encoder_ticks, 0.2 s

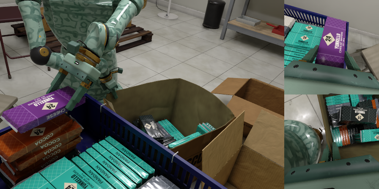R joints 69 -10 -121 86 -166 62 -16, 245 169 352, -9 39 -92, 86 50 13, 7. L joints 92 -23 18 60 150 101 108, 843 24 733, 51 -49 -71, -69 -72 0, 80. Torso joints 11. Camera 1453 176 1160, -83 10 -54, 5 99 10
2834,1929,668,3031,161,2755,1863,7,3097,1782,2248,2735,3749,3201,3277,80,11

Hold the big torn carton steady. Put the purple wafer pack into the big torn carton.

2836,1926,671,3027,184,2756,1854,0,3012,1814,2197,2915,3722,3350,3221,70,11
